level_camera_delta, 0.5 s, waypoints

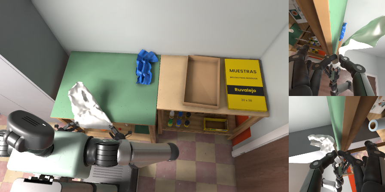R -322 1326 391, -63 12 77, -1 99 -16, 0, tips 0 -6 146, 23 79 145, 0 9 148, -23 78 145. L -579 1324 419, 77 12 63, 1 -99 17, 0, tips 0 9 146, 23 -78 145, 0 -7 148, -23 -78 145. Base. Camera 2150, -6 90 43, 100 6 0

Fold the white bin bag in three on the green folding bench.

R500500500500500500501t500511495i500499501m500484493r500500500 L500500500500500500501t500489495i500501500m500519491r500500500 B500500500
